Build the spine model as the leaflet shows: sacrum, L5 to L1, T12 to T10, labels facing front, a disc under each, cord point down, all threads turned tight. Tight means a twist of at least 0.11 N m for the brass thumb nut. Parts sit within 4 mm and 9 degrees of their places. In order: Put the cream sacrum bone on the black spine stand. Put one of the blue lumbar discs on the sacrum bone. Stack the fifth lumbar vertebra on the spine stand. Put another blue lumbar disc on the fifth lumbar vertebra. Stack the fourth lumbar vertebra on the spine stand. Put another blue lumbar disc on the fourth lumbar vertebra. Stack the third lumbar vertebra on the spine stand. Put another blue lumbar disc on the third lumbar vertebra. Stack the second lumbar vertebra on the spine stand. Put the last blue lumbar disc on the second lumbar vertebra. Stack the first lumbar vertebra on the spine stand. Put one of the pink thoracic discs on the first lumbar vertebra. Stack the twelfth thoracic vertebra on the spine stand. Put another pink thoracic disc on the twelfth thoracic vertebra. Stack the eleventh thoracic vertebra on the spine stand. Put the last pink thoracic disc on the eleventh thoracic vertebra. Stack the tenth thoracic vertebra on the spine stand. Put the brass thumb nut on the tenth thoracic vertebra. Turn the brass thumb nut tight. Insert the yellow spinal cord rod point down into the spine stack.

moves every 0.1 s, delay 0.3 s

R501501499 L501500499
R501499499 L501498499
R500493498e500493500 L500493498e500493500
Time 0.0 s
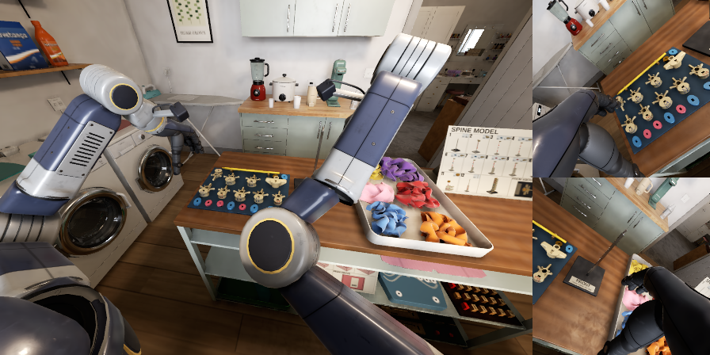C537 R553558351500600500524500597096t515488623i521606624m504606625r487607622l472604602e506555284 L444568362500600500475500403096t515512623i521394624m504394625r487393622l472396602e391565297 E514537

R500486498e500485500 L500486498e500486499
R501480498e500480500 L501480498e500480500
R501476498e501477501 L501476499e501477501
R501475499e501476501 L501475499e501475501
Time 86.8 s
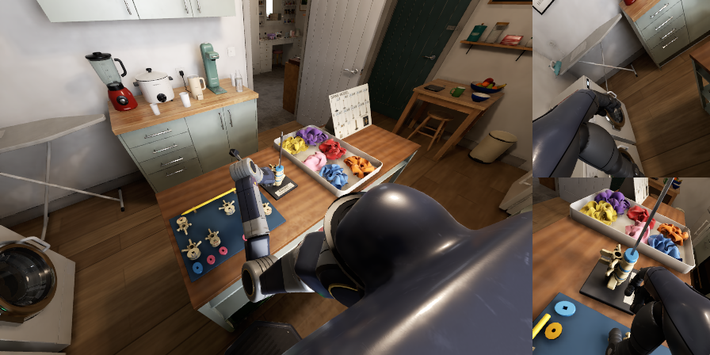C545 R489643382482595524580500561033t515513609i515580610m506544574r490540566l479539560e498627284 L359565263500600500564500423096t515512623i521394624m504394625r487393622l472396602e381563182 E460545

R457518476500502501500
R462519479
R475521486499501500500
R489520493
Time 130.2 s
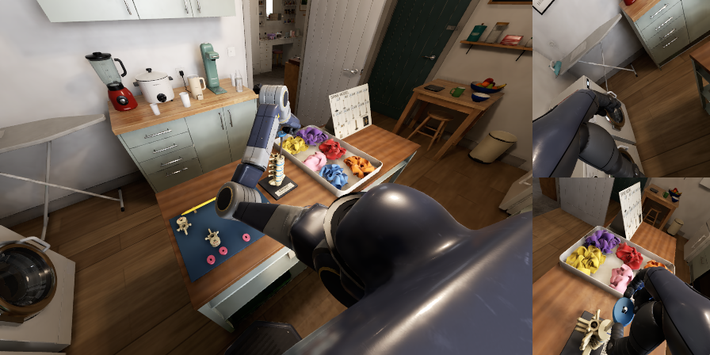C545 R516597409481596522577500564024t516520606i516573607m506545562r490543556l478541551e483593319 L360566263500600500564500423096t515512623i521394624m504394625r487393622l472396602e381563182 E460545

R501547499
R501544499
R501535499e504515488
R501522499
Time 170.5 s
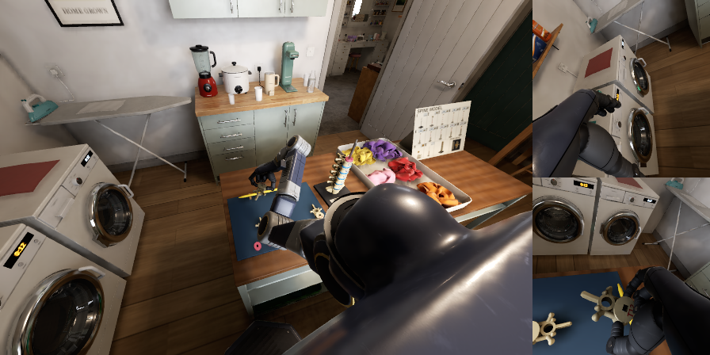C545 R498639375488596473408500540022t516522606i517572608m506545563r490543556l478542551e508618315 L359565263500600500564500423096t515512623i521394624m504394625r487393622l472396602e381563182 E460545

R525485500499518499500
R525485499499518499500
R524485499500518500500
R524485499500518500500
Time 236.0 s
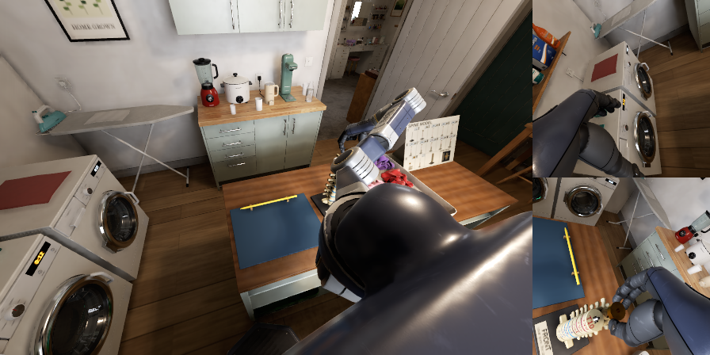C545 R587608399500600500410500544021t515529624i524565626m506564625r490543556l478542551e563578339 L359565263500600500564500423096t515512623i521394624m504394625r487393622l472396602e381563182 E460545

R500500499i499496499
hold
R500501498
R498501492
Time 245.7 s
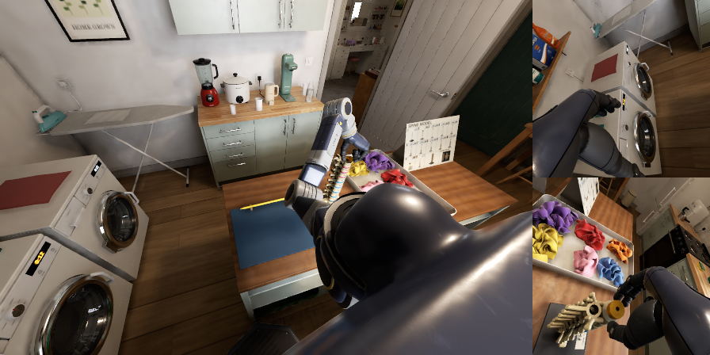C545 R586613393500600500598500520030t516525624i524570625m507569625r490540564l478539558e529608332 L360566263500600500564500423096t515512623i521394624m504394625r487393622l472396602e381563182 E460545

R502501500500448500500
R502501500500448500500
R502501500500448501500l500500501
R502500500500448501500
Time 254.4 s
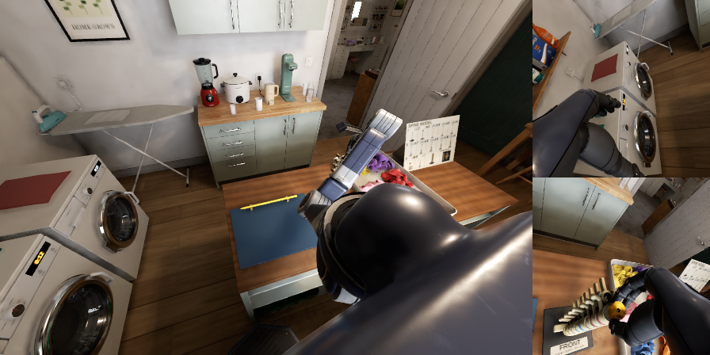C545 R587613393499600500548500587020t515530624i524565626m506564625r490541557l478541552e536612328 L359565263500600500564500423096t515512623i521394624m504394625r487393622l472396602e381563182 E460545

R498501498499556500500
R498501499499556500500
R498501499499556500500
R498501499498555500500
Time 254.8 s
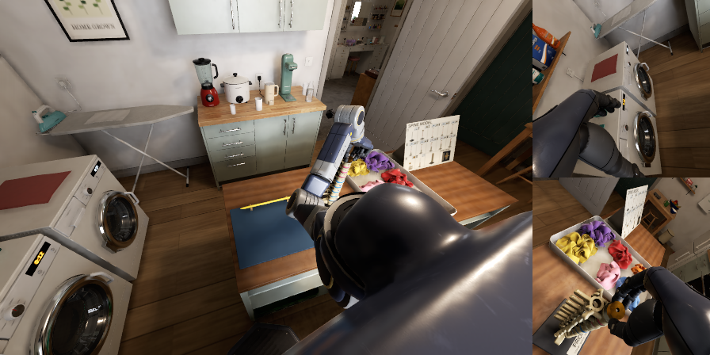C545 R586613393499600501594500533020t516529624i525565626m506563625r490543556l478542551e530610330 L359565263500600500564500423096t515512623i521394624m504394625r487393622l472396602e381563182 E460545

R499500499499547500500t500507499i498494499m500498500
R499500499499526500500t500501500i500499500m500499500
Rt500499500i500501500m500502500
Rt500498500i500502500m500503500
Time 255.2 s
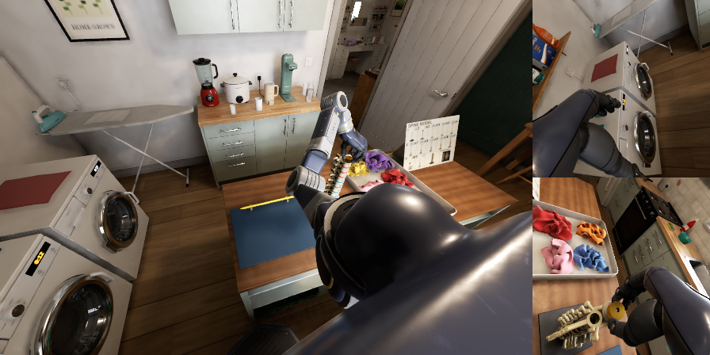C545 R585613393501600501585500447020t516529624i525564626m506563625r490543556l478542551e531592341 L359565263500600500564500423096t515512623i521394624m504394625r487393622l472396602e381563181 E460545

Rt500497500i500504500m500504500
Rt500497500m500503500
hold
Ri499502499m500501500r500499502l500499501
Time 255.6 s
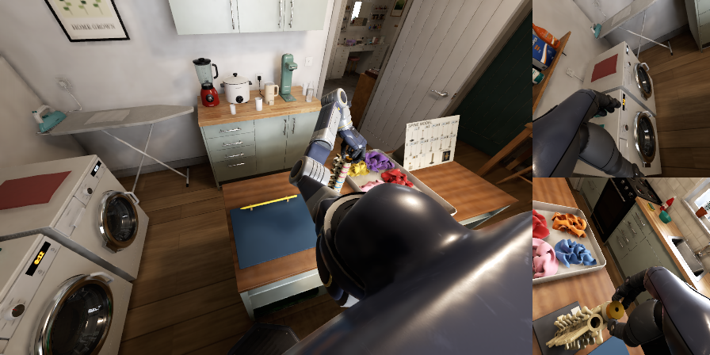C545 R585613393501600500581499441024t516527624i525567626m506566625r490543556l478542551e532590342 L359565263500600500564500423096t515512623i521394624m504394625r487393622l472396602e381563182 E460545

Ri499501499m500501500r500496504l501498505
Rt499500500i499500499r500499505l500499504
Rm500501500r500499503l501498504
Rr500501504l501499504
Rl501499504
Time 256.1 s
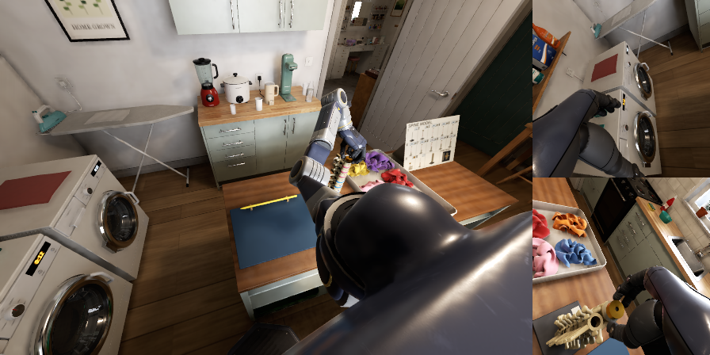C545 R585613393500600500581500442030t516525624i525570625m506568625r490541558l478540553e532590342 L359565263500600500564500423096t515512623i521394624m504394625r487393622l472396602e381563182 E460545

Rr500501503
Rr500500502
R501501499501492500500i499500500l500500501
R502501499501472500500r500499501
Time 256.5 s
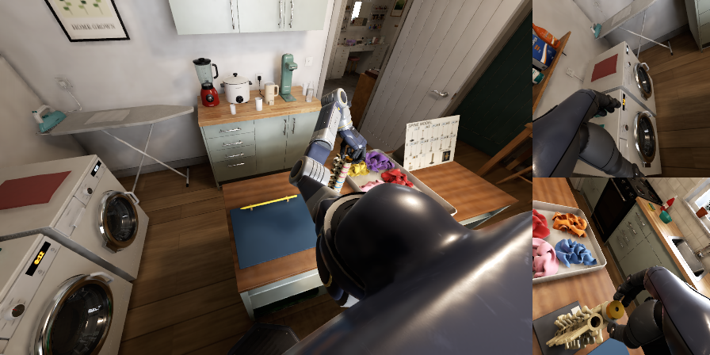C545 R585613393500600500581500442030t515525624i524570625m506569625r490541563l479539558e532590342 L359565263500600500564500423096t515512623i521394624m504394625r487393622l472396602e381563182 E460545

R502501498500455500500r500499501
R501500497500449500500
R501500498500448500500r500499501
R502501499500448500500
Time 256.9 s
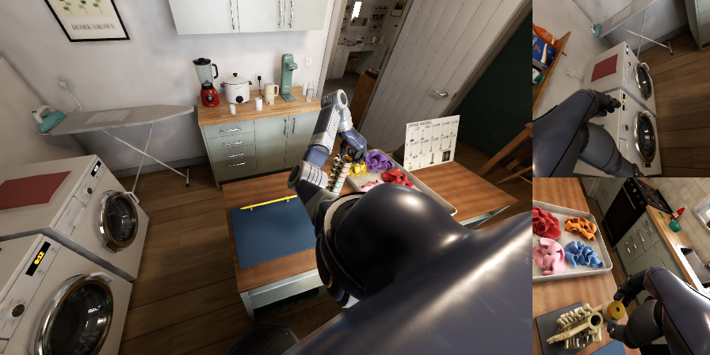C545 R586613393500600501594500466030t515525624i523570625m506569625r490541565l479539559e529599337 L359565263500600500564500423096t515512623i521394624m504394625r487393622l472396602e381563181 E460545

R503501499500448500500
R503501499500448500500
R503501499500448500500
R502501500501448500500
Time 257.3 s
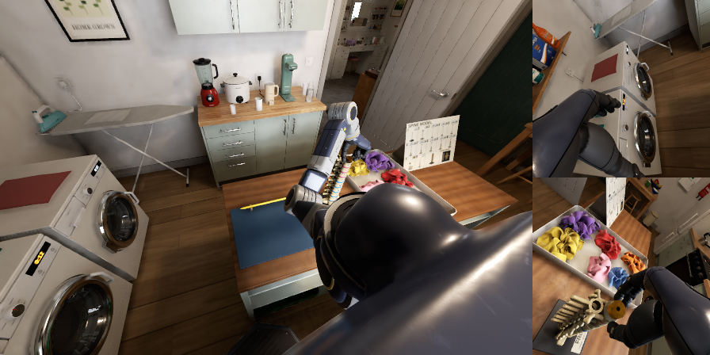C545 R586613393499600500594501533030t515525624i523570625m506569625r490540566l479539559e529609331 L360565263500600500564500423096t515512623i521394624m504394625r487393622l472396602e381563182 E460545

R502501500501448500500
R502501500500448501500
R502501500500448501500
R501500500500448501500
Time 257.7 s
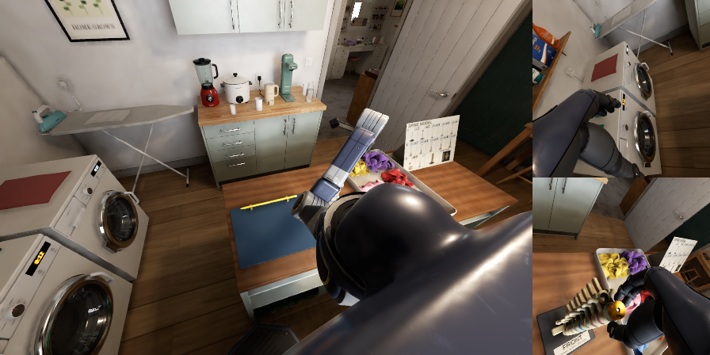C545 R586613393500600500534500594030t515525624i523570625m506569625r490540566l479539559e539611329 L359565263500600500564500423096t515512623i521394624m504394625r487393622l472396602e381563182 E460545

R500500500500448501500
R500500500500448501500
R501500499500456501500
R501500499500476501500
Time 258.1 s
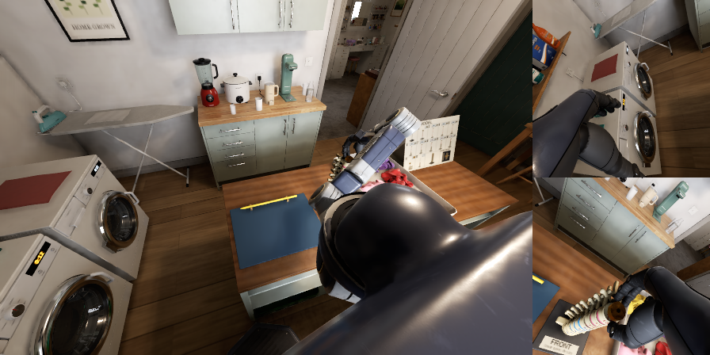C545 R587613393501600500467500594030t515525624i523570625m506569625r490540566l479539559e549605332 L359565263500600500564500423096t515512623i521394624m504394625r487393622l472396602e381563182 E460545

hold
R500501498
Rt500505500i500496500m500496500
hold
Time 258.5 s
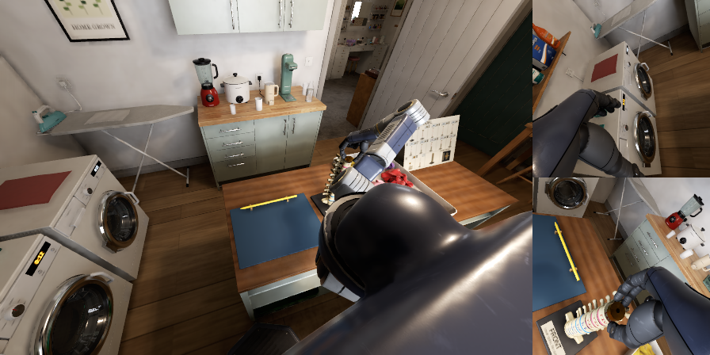C545 R586613394500600500419500559030t515525624i523570625m506569625r490540566l479539559e561593334 L359565263500600500564500423096t515512623i521394624m504394625r487393622l472396602e381563182 E460545

Rt500505500i500496500m500496500
Rt500499500i500496500m500496500
Rt500502499i501500500m499500500
Rt500506498i500498499m500499499r500500499l500500499
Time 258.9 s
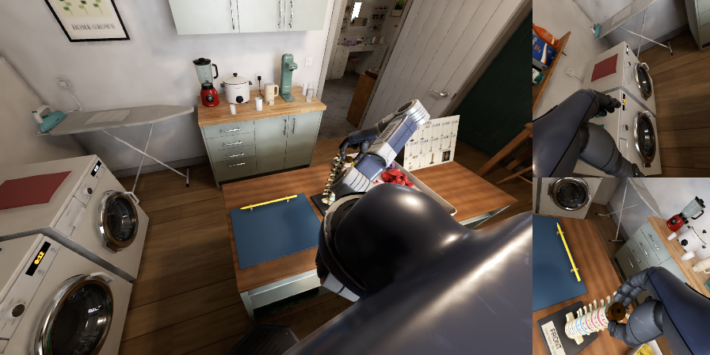C545 R587613394499600500419500559024t515527625i523567625m506566625r490540566l479539559e561593334 L359565263500600500564500423096t515512623i521394624m504394625r487393622l472396602e381563182 E460545

Rt501512497i499497499m500497499r500500497l501500497
Rt501513497i499496499m500496498
R500500499500508500500t501511497r500500497
R500500499500530499500t501509498r500500497l501500497
R500500499500548499500t501507498m500497499e466531494
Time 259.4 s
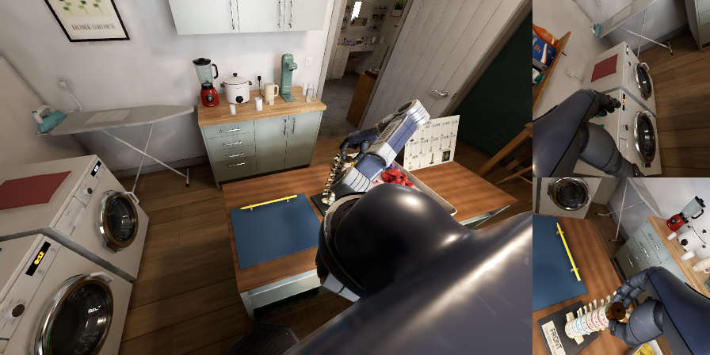C545 R587613394499600500419500559021t515529624i523566625m506565625r490540564l479539557e561593334 L359565263500600500564500423096t515512623i521394624m504394625r487393622l472396602e381563182 E460545

R500500498500555500500t501508498m500496499r500500497
R500501498500556500500t501510498i499495499r500500497l500500498
R500501498500556500500
R500501497500556500500r500501498l500501498
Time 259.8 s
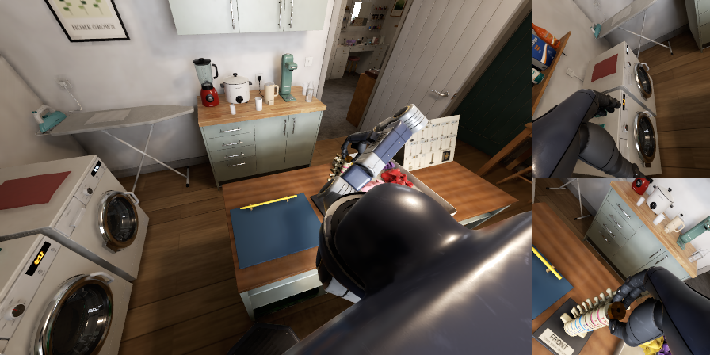C545 R587613393500600500458500591021t515529624i524566625m506565625r491540561l480539555e553601333 L359565263500600500564500423096t515512623i521394624m504394625r487393622l472396602e381563182 E460545

R500501497500556500500
R500501498499556500500m500495498r499501499l500501499
R500501498499556499500
R499501498499556499500r499501499l500501499
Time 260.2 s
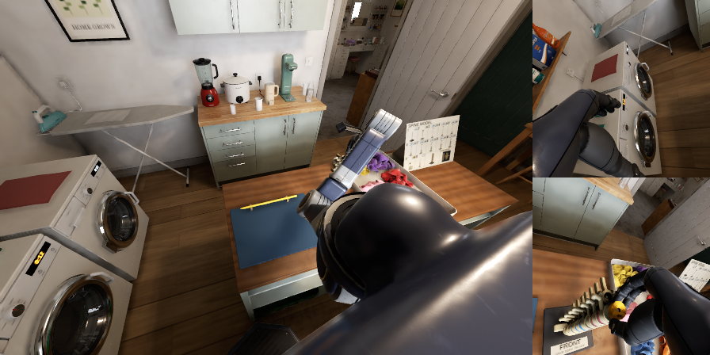C545 R586613393499600500548500588020t515530624i524566625m506565625r491540558l479540552e536612328 L359565263500600500564500423096t515512623i521394624m504394625r487393622l472396602e381563182 E460545

R499501498499556499500
R499501499499556500500
R499501499500555500500i499494498r500501499l500501499
R500500498500547499500t500505498i500496499m500497499l500501500
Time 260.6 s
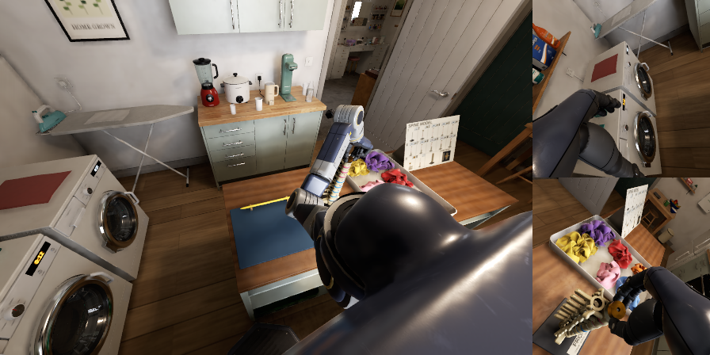C545 R586613393499600501594500533020t515530624i524566625m506565625r490541557l479541552e529610330 L359565263500600500564500423096t515512623i521394624m504394625r487393622l472396602e381563182 E460545

R500500498500526499500t500501500i500499500m500499500r500500501l500500501
Rt500499500i500502500m500502500r500499501l500499501
Rt500498500i499503500m500503500
Rt500497500i500504500m500504500
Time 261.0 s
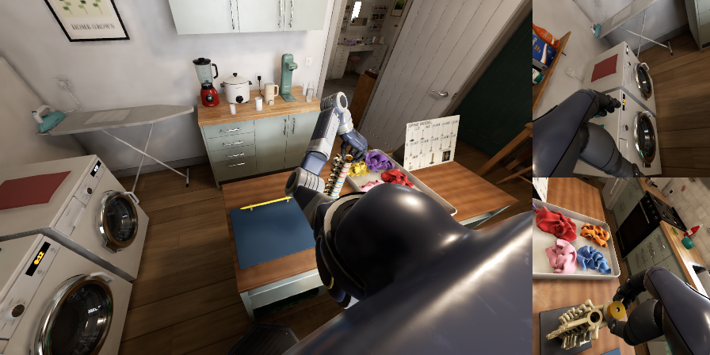C545 R585613393501600500592499462021t516530624i524566625m506564625r490542556l478542551e529597338 L360565263500600500564500423096t515512623i521394624m504394625r487393622l472396602e381563181 E460545

Rm500502500
Rt500497500i500501500m500501500r500500502l501500502
Ri500499500m500501500r500498503l501498503
Rr500499506l501499505
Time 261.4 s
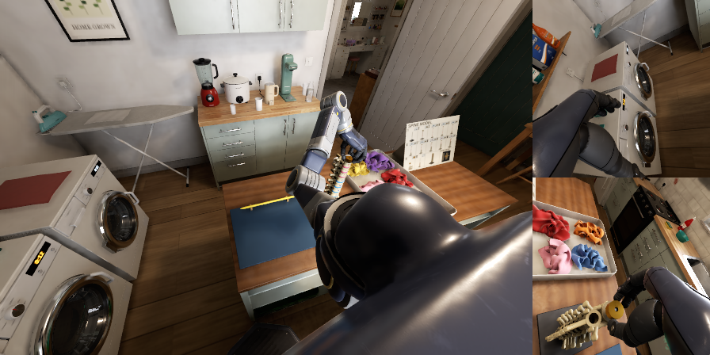C545 R585613393501600501591500460028t516526624i524570625m506568625r490541557l478541552e529596340 L360565263500600500564500423096t515512623i521394624m504394625r487393622l472396602e381563182 E460545

Rt499499500
Rl500500503
Rr500500502
Rr500500502l500500502
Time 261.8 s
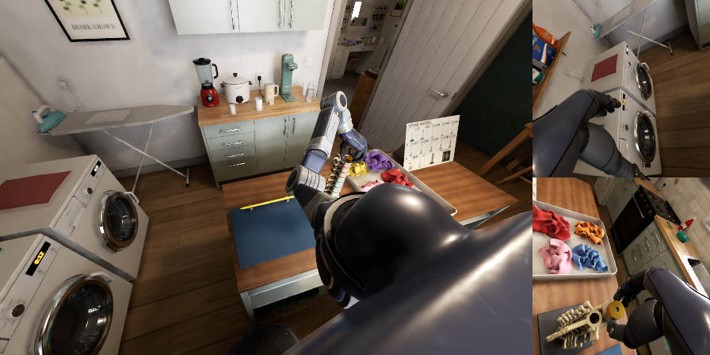C545 R585613393501600501592500460029t516525624i524570625m506569625r490539562l479539556e529596339 L359565263500600500564500423096t515512623i521394624m504394625r487393622l472396602e381563182 E460545

R501501499500492501500m500500501
R501501499500472501500
R502501498500455500500r500501501
R502501498500449500500
R502500498500448500500
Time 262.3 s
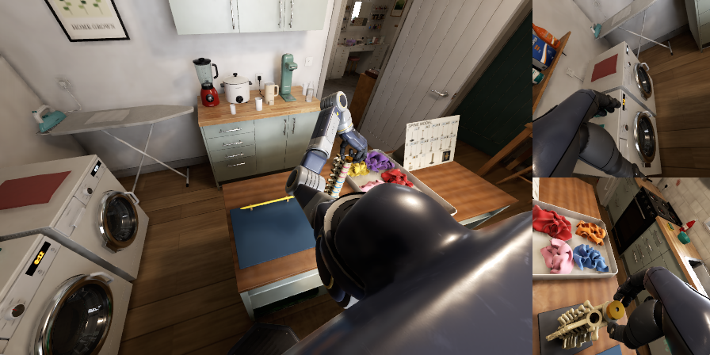C545 R586613393500600501595501470030t515524624i524569625m507569625r490540565l479539559e528600337 L359565263500600500564500423096t515512623i521394624m504394625r487393622l472396602e381563181 E460545

R502500499500448500500
R502501499501448500500
R502501500501448500500
R502501500500448500500
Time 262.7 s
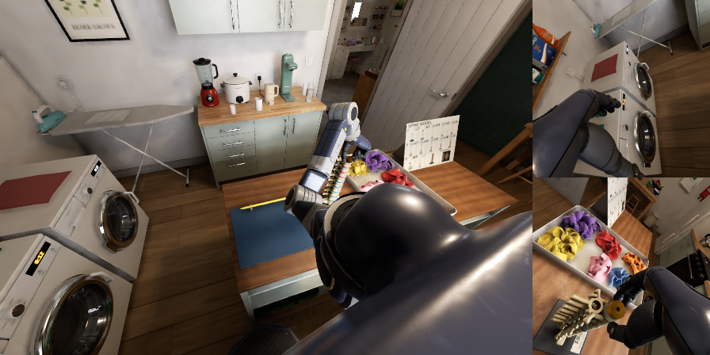C545 R586613393499600500594501535030t515524624i524569625m507569626r490540566l479539559e529609331 L360565263500600500564500423096t515512623i521394624m504394625r487393622l472396602e381563182 E460545

R502501500500448500500
R502501500500448501500
R502501500500448501500
R501501500500448501500
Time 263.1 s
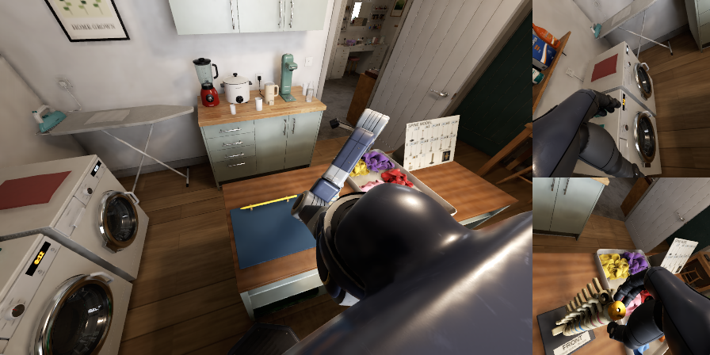C545 R586613393500600500542500591030t515524624i524570625m506569626r490540566l479539559e536611329 L359565263500600500564500423096t515512623i521394624m504394625r487393622l472396602e381563182 E460545

R500500500500448501500
R500500500500448501500
R500500500500449501500
R500500499500456501500
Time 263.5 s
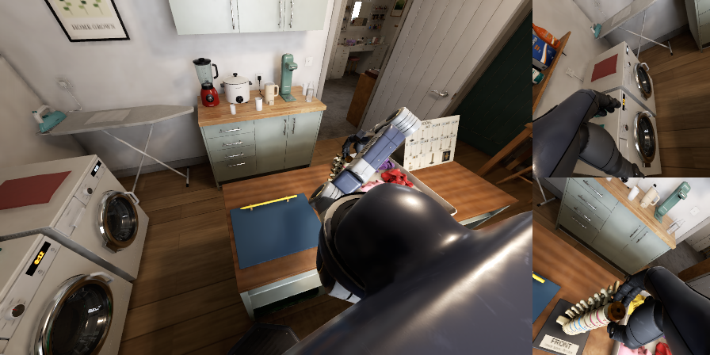C545 R587613393501600500466501594030t515524624i524570625m506569626r490540566l479539559e549604332 L359565263500600500564500423096t515512623i521394624m504394625r487393622l472396602e381563182 E460545

R500500499500475501500
hold
hold
Rt500505500i500495500m500494500
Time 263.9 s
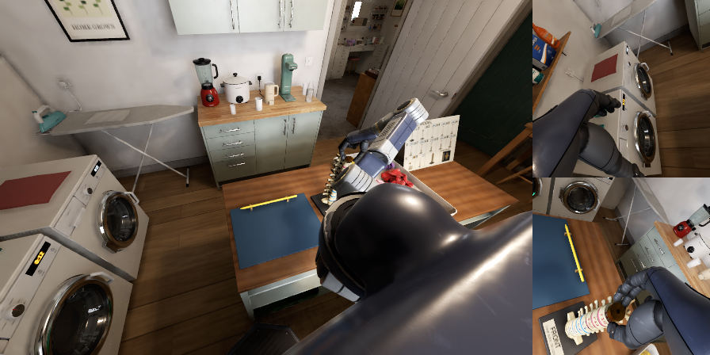C545 R586613394500600499412500547030t515524624i524570625m506569626r490540566l479539559e564590335 L359565263500600500564500423096t515512623i521394624m504394625r487393622l472396602e381563182 E460545

R501501499
Rt500505500i500495500m500494500
Rt500501500i500499500m500499500
Rt501505498i499497499m500497498r500500499
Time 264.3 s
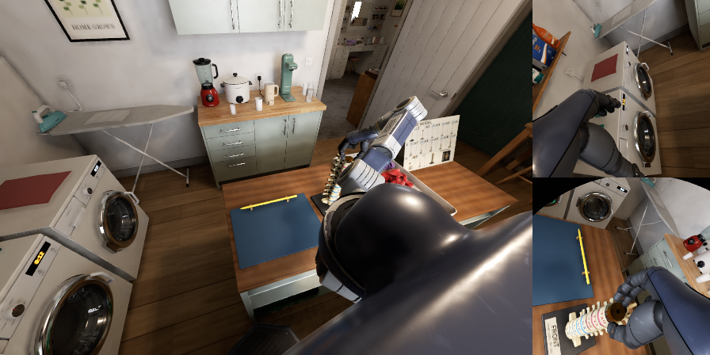C545 R586613394500600499409500541028t515525624i524569625m506568626r490540566l479539559e565588335 L359565263500600500564500423096t515512623i521394624m504394625r487393622l472396602e381563182 E460545

Rt501510497i499496498m500495497r500500497l500500497
R501501499500506500500i499495498l501500497
R501500498500525500500t501510498r500500497
R501500498500543499500t501510498r500500497l501501498e470534496
R501500497500552499500i499495499m499495499l500500498
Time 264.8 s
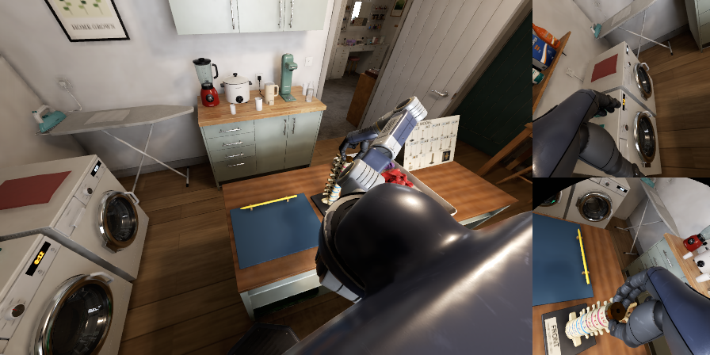C545 R587613394500600499409500542021t515528624i524565625m507563625r490540564l478540558e565588335 L359565263500600500564500423096t515512623i521394624m504394625r487393622l472396602e381563182 E460545

R500500497500554500500i499494499r500500497l500500498
R500501497500555500500r500500497l500500498
R500501497500555500500m500494498l500501498
R500501497500555500500r500501497l500501498
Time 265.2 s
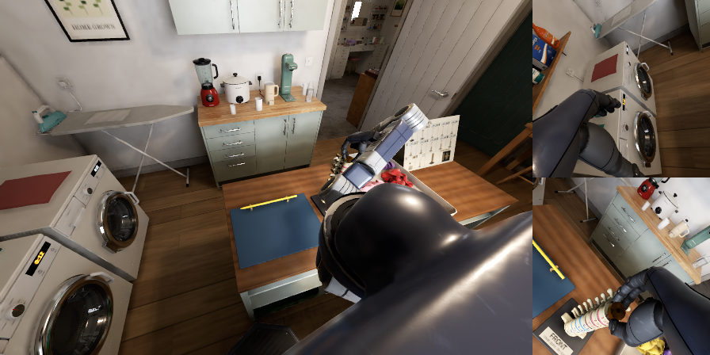C545 R587613393500600500462500592020t514529624i523565625m506563625r490540561l479540555e550603332 L359565263500600500564500423096t515512623i521394624m504394625r487393622l472396602e381563182 E460545

R500501497500556500500
R499501497499556500500
R499501498499555500500r500501499l500501499
R499501498499555499500
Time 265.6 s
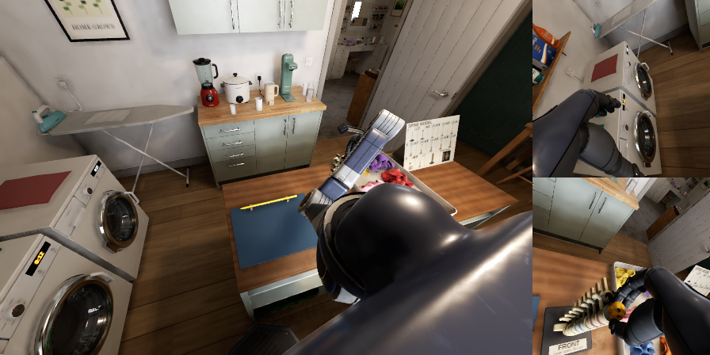C545 R587613393499600501543500590020t515530624i524565625m506563626r490541557l478541552e536612328 L359565263500600500564500423096t515512623i521394624m504394625r487393622l472396602e381563182 E460545

R498501498498556499500
R498501499498556500500r499501499
R498501499499555500500
R499501499499555500500
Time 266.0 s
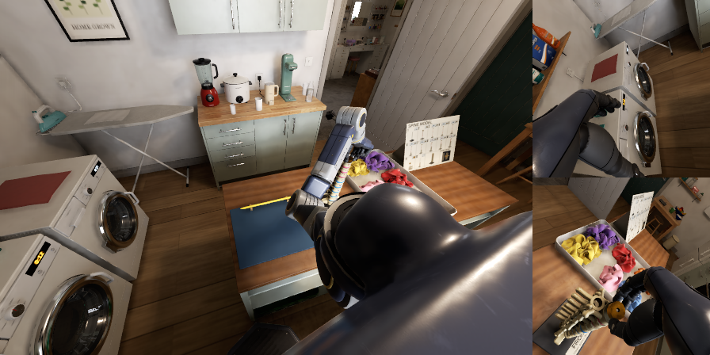C545 R586613393500600501596500529020t516530624i524565626m506563626r490542557l478542551e528609331 L359565263500600500564500423096t515512623i521394624m504394625r487393622l472396602e381563182 E460545

R499501499499552500500t500507498i499495498m500496498
R499500499499533500500t500502500i500498500m500499500
Rt500499500i500501500m500501500
Rt500498500i500502500m500502500
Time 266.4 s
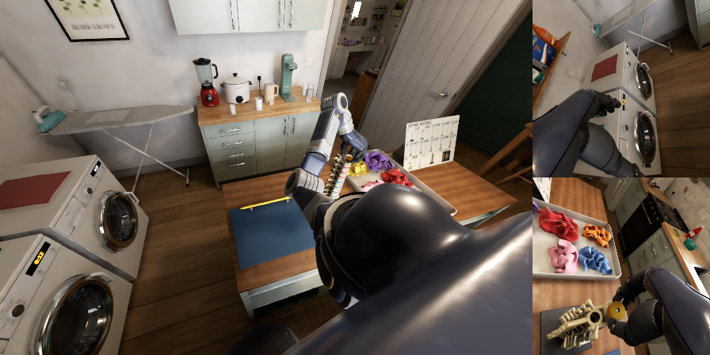C545 R586613393501600501587500450020t516529624i524565625m506563625r490542556l478542551e530593341 L359565263500600500564500423096t515512623i521394624m504394625r487393622l472396602e381563181 E460545

Rt500497500i500504500m500504500
Rt500497500i500504500m500504500
hold
Ri499500500m500503500r500499502l500499501
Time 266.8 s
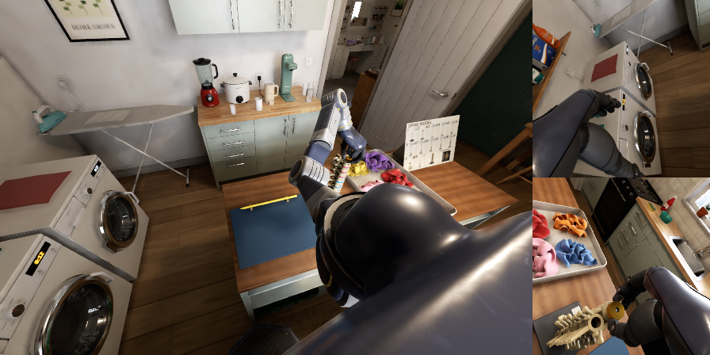C545 R585613393500600500581500442025t516527624i524568626m507565625r490542556l478542551e532590342 L360565263500600500564500423096t515512623i521394624m504394625r487393622l472396602e381563182 E460545

Ri500499500r500498506l501498505
Rm500501500r500500505l500499503
Rt499499500r500499503l501499506
Rr500500502
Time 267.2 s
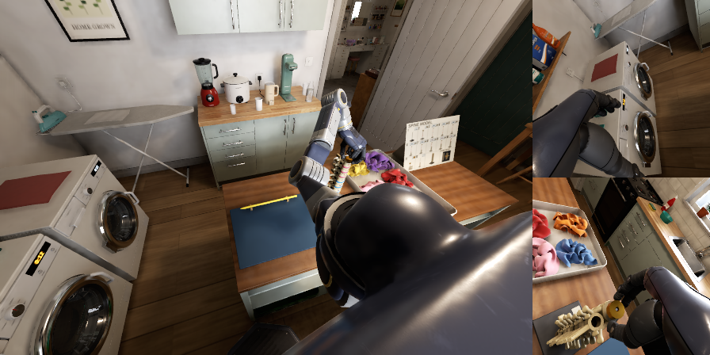C545 R585613393500600500582500442030t516525624i523570626m507569626r490541558l478541553e531590342 L359565263500600500564500423096t515512623i521394624m504394625r487393622l472396602e381563182 E460545

Rr500500502l501499504
R501501499500497500500r500500502
R501501498500479500500r500500502
R501501498501459500500r500500502
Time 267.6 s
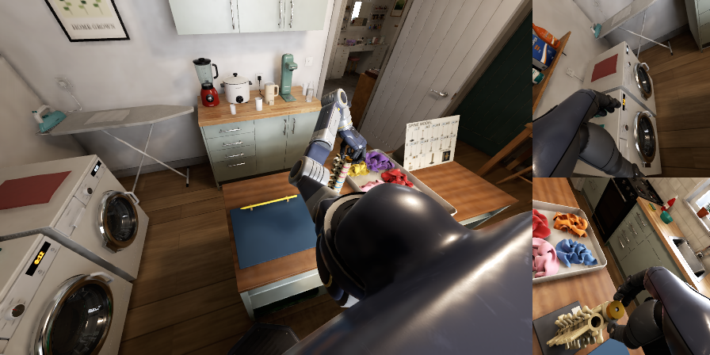C545 R585613393500600500582500442030t515524624i524569626m507570626r490541563l479540558e532590342 L359565263500600500564500423096t515512623i521394624m504394625r487393622l472396602e381563182 E460545

R501501498501450500500r500500502
R502500498500448500500
R502500498500448500500
R503501499500448500500
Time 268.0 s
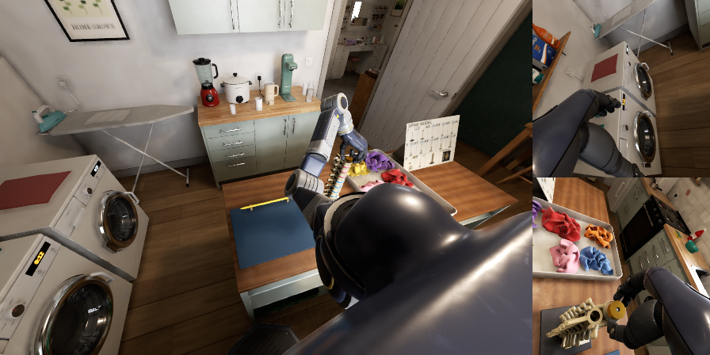C545 R586613393500600501599500489030t515524624i524570626m507570626r490541565l479539559e528602335 L360565263500600500564500423096t515512623i521394624m504394625r487393622l472396602e381563182 E460545

R503501499500448500500
R502501499500448500500
R502501499500448500500
R502501500500448500500
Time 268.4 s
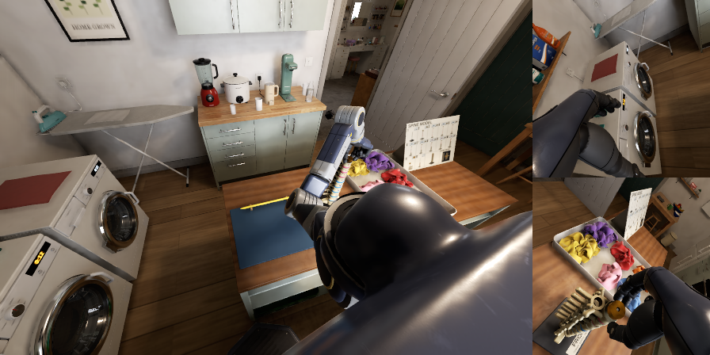C545 R586613393499600500584500555030t515524624i524569626m507570626r490541566l479539559e529610330 L359565263500600500564500423096t515512623i521394624m504394625r487393622l472396602e381563182 E460545

R502501501500448501500
R502501501500448501500
R501500500500448501500
R500500500500448501500
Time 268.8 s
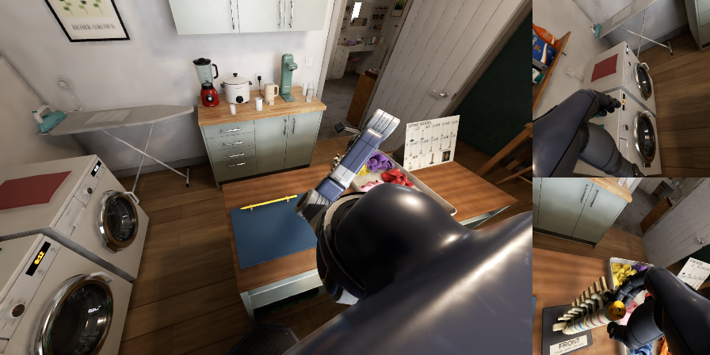C545 R587613393500600499512501599030t515524624i524569626m507570626r490541566l479539559e541609330 L359565263500600500564500423096t515512623i521394624m504394625r487393622l472396602e381563182 E460545

R500500500500448501500
R501501500500451501500
R501501499500469501500
R501500498
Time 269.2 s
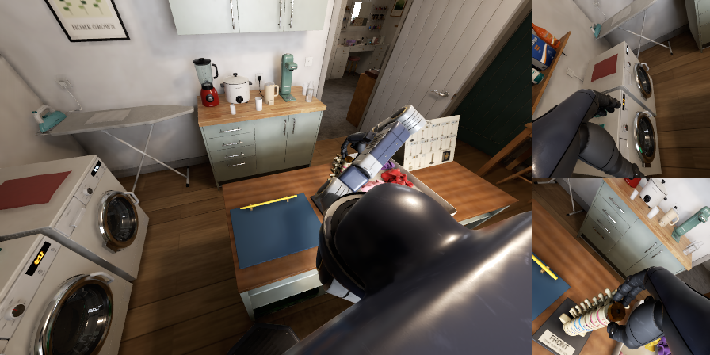C545 R587613394501600500446501584030t515524624i524569626m507570626r490541566l479539559e552602333 L359565263500600500564500423096t515512623i521394624m504394625r487393622l472396602e381563182 E460545

hold
Rt500504500i500495500m500495500
Rt500505500i500494500m500494500
Rt500505500i500494500m500494500
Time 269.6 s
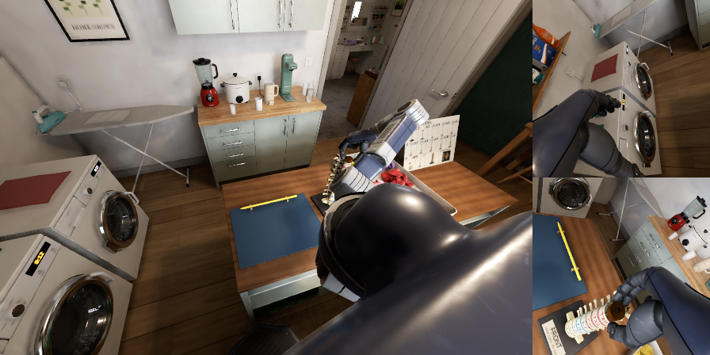C545 R587613394500600499419500559030t515524624i524569626m507570626r490541566l479539559e561593335 L359565263500600500564500423096t515512623i521394624m504394625r487393622l472396602e381563182 E460545

Rt500504500i500499500m500496500
Rt500503499i499497499m500498499
Rt501507498i499495498m499497498r500500499l500500499
R500501499500503500500t501508498m499496498r500500497l500500497
R501501499500523500500l501500497e482516498
